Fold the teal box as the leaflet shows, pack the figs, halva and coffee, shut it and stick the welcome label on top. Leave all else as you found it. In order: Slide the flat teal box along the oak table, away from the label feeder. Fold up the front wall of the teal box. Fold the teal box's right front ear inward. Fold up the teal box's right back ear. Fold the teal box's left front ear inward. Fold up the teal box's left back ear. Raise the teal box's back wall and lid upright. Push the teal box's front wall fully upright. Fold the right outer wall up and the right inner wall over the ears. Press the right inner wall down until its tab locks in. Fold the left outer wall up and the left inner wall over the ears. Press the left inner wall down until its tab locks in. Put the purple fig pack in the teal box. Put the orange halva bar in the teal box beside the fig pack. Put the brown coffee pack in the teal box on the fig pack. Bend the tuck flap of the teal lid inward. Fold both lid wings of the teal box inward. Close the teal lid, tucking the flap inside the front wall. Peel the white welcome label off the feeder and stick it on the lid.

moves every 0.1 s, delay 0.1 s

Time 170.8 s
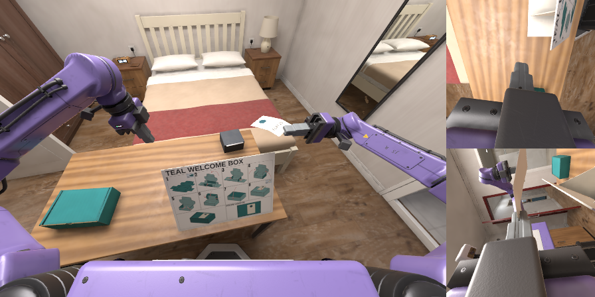C552 R551586335400500491500600500000e631573260 L442593330514599504500504400000e378566273 E500552

B500500525
R498500500 B500500531
L499500500 B500500536
B500500541
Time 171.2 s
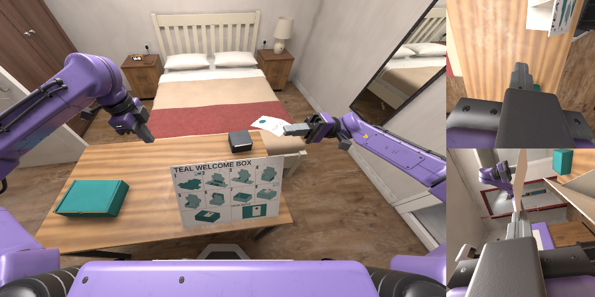C552 R550586335400500491500600500000e632573259 L442593330514599504500504400000e378566274 E500552

L499500499 B500500547
R499499500 B500500553
B500500557
B500500562
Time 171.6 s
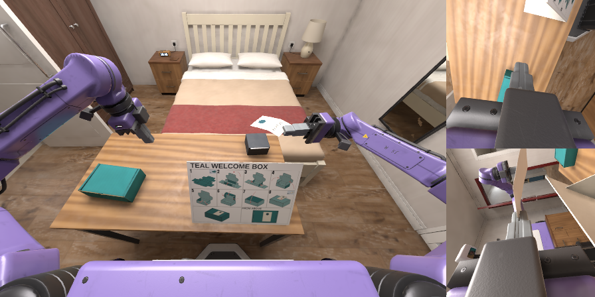C552 R550586335400500491500600500000e632573258 L441593330514599504500504400000e379566275 E500552

L499500500 B500500566
B500500570
B500500573
R499500500 B500500576
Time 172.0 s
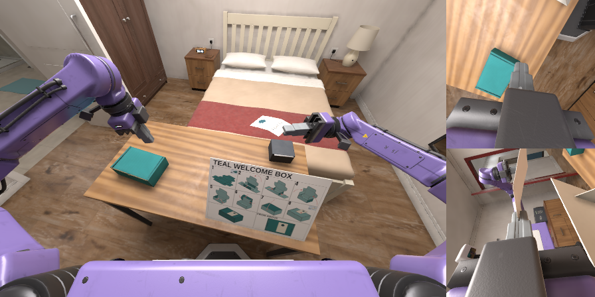C552 R550585335400500491500600500000e632573257 L441593330514599504500504400000e379566276 E500552

B500500579
B500500581
B500500583
B500500585
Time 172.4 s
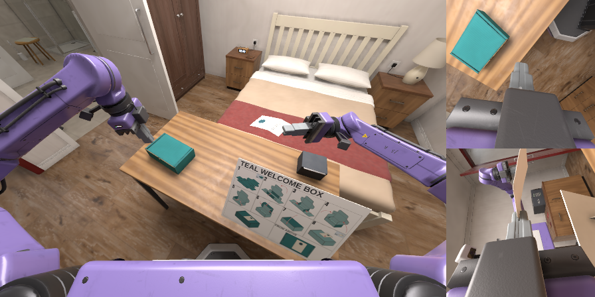C552 R550586335400500491500600500000e633573257 L441593330514599503500504400000e379566276 E500552

L499500499 B500500586
B500500586
B500500586
B500500586
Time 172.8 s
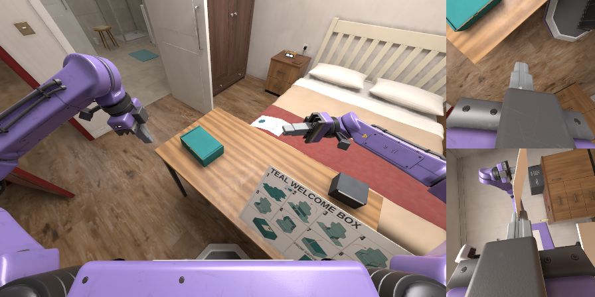C552 R550586335400500491500600500000e633573256 L441593330514599503500504400000e379566276 E500552

B500500585
B500500583
B500500580
B500500578
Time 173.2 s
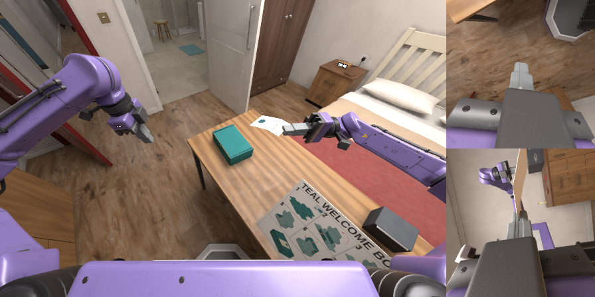C552 R550586335400500491500600500000e633573257 L441593330514599503500504400000e379566276 E500552

B500500576
B500500573
B500500569
L501500500 B500500564
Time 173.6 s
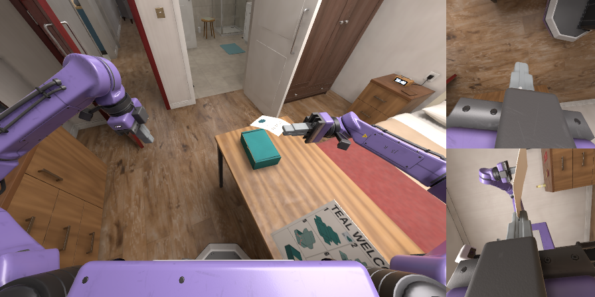C552 R550586335400500491500600500000e632573257 L441593330514599504500504400000e379566275 E500552

B500500560
B500500555
R501500499 B500500551
B500500546
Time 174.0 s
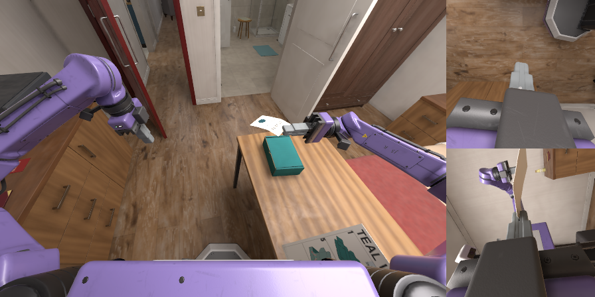C552 R550586335400500491500600500000e632573258 L441593330514599504500504400000e379566275 E500552

B500500540
R501500500 L501499500 B500500534
B500500528
B500500522
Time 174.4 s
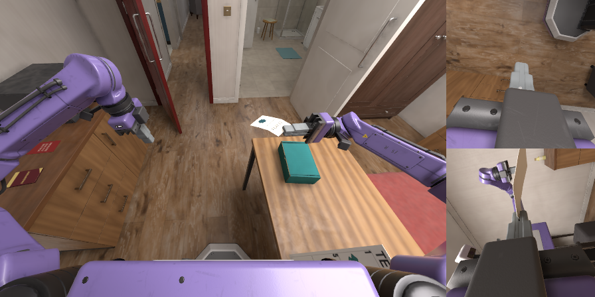C552 R550586335400500491500600500000e632573259 L441593330514599504500504400000e378566274 E500552

R501500500 L501500500 B500500515
R501500499 L501500500 B500500509
hold
hold
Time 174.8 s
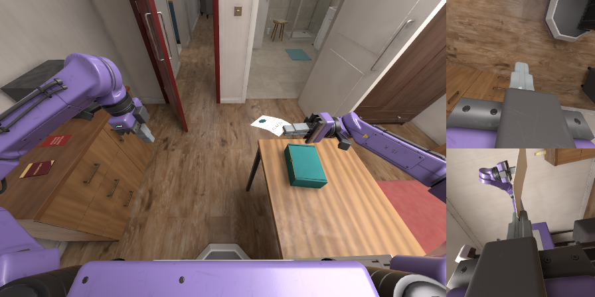C552 R550586335400500491500600500000e632573260 L442593330514599504500504400000e378566273 E500552

hold
hold
hold
hold
B504500501
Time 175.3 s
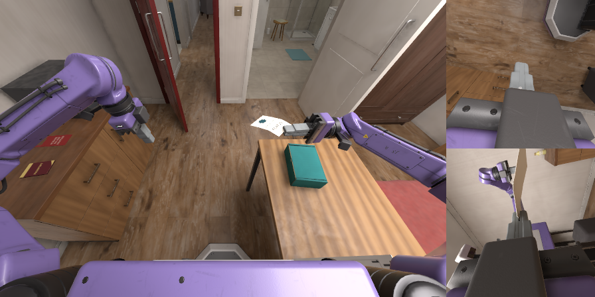C552 R550586334400500491500600500000e632573260 L442593330514599504500504400000e378566273 E500552

B510500503
B516500505
B522500507
B529500509
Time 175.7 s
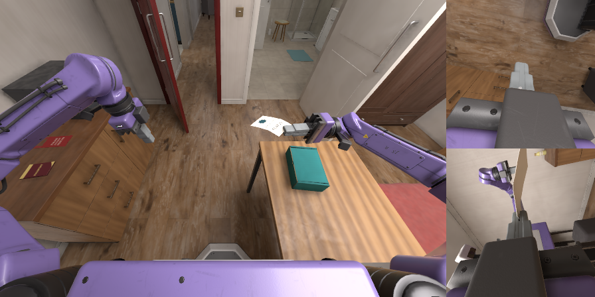C552 R550585335400500492500600500000e631573259 L442593331514599504500504400000e378566272 E500552

B535500511
B540501513
B545501515
B550501515
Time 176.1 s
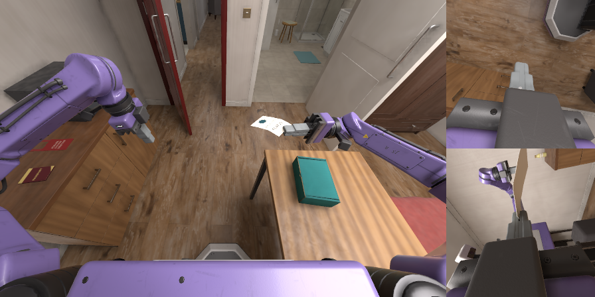C552 R550586335400500491500600500000e632573257 L442593331514599504500504400000e378566272 E500552

B555501515
B559501517
B562501518
B565501519
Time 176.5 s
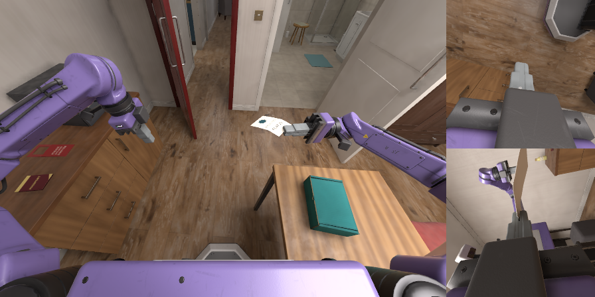C552 R550586334400500491500600500000e632573256 L442593331514599504500504400000e378566270 E500552

B568501520
B571501521
R499500501 B573502522
B573502523
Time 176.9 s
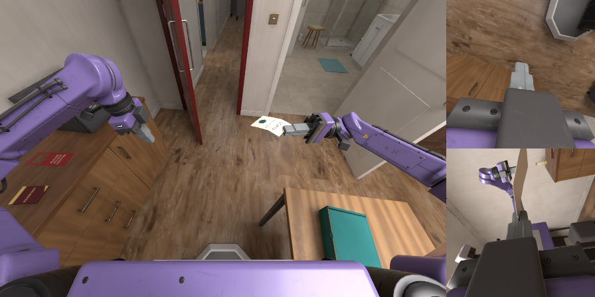C552 R550586335400500491500600500000e632573256 L442593331514599504500504400000e378566270 E500552

B573502521
L499500499 B573501520
B573501521
B572502522
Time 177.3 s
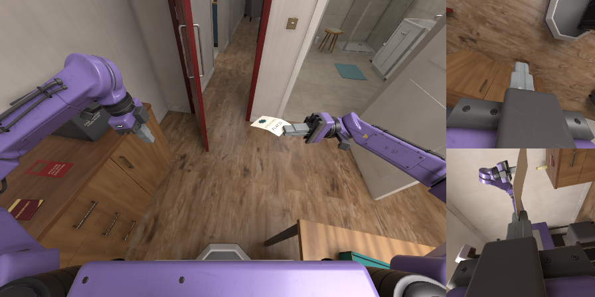C552 R550586335400500491500600500000e632573256 L442593330514599504500504400000e378566270 E500552

B570502522
B567501519
B564501518
B561501519
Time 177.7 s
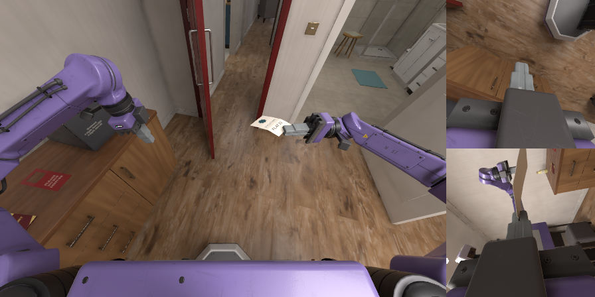C552 R550586334400500491500600500000e632573256 L442593330514599503500503400000e378566269 E500552

R501500498 B558501518
R500500499 B553501515
B548501514
B543501512
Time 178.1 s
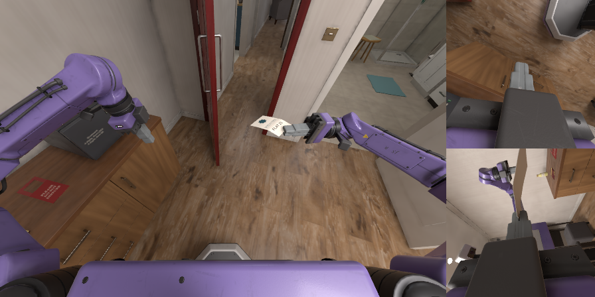C552 R550586334400500491500600500000e632573256 L442593330514599503500503400000e378566270 E500552

B538501511
B532501509
B526501507
B520500504
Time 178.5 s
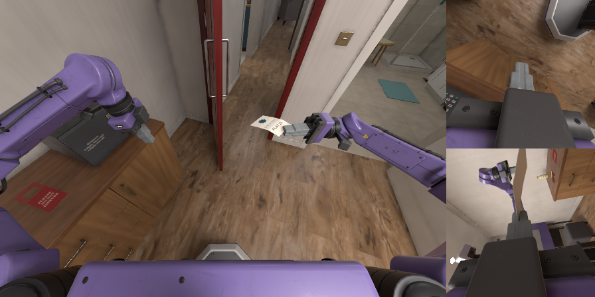C552 R550586334400500491500600500000e632573258 L442593330514599503500503400000e378566271 E500552

B514500503
B507500502
hold
B500500498
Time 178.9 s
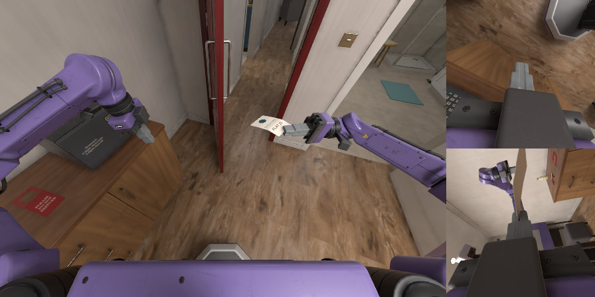C552 R550586334400500491500600500000e631573260 L442593330514599503500503400000e378566272 E500552

B500500493
B500500487
B500500482
B500500477
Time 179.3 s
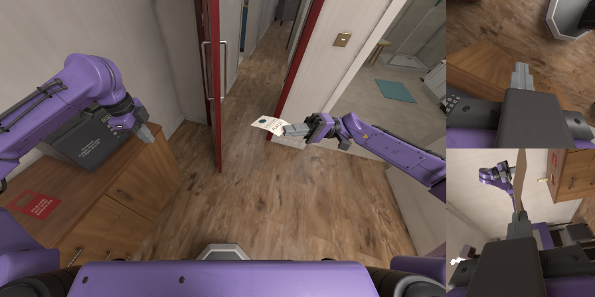C552 R550586334400500491500600500000e631573261 L442593330514599504500504400000e377566272 E500552

R501500499 L501499500 B500500472
B500500468
L501500500 B500500463
R501500500 B500500459
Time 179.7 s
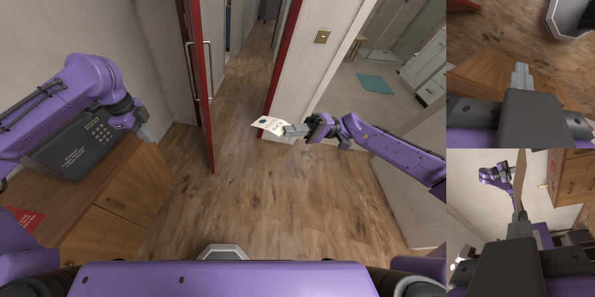C552 R551586334400500491500600500000e631573262 L442593331514599504500504400000e377566271 E500552

B500500455
B500500452
B500500447
B500500443
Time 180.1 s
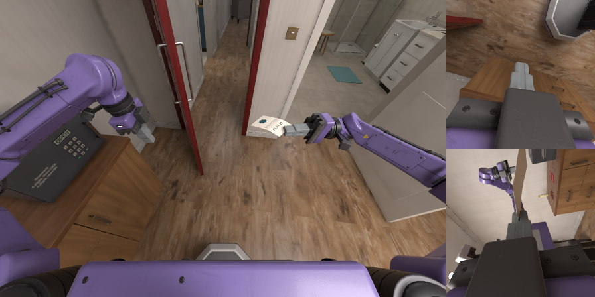C552 R551586334400500491500600500000e631573263 L442593331514599503500504400000e377566270 E500552

B500500440
L501499500 B500500437
B500500434
B500500431
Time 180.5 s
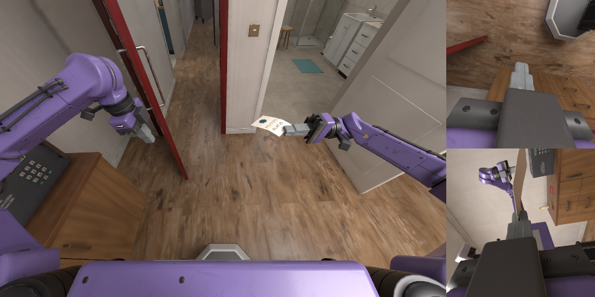C552 R551586334400500491500600500000e631573263 L442593331514599503500503400000e376566270 E500552

B500500428
R501500499 L500500500 B500500425
B500500422
B500500421
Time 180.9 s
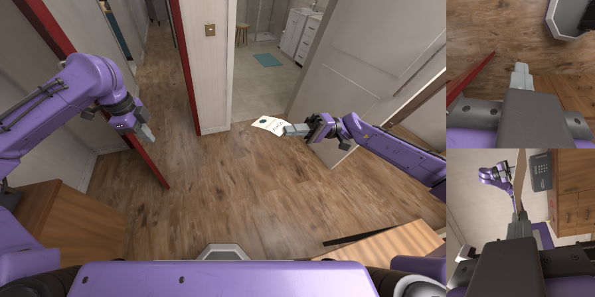C552 R551586334400500491500600500000e630573264 L442593331514599503500504400000e376566269 E500552

B500500419
B500500417
B500500415
B500500414
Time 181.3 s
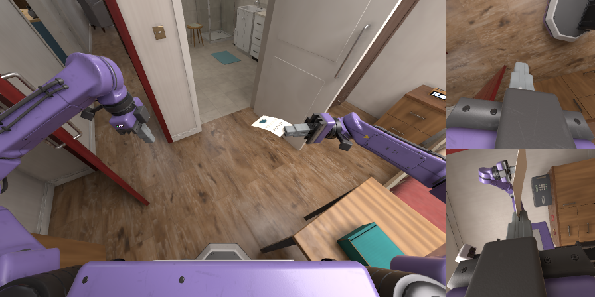C552 R551586334400500491500600500000e630573264 L442593331514599503500503400000e376566269 E500552

B500500413
B501500413
B501500413
L500500500 B500500412
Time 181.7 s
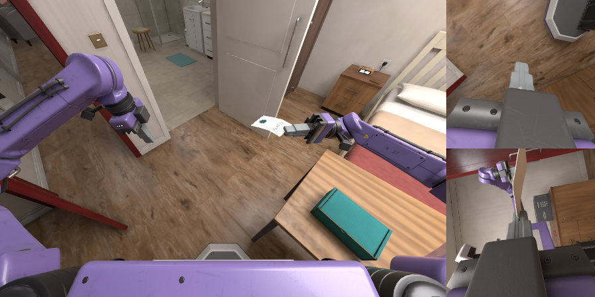C552 R551586334400500491500600500000e630573264 L442593331514599503500503400000e376566269 E500552

B500500412
B500500412
R500499499 B500500413
B500500414
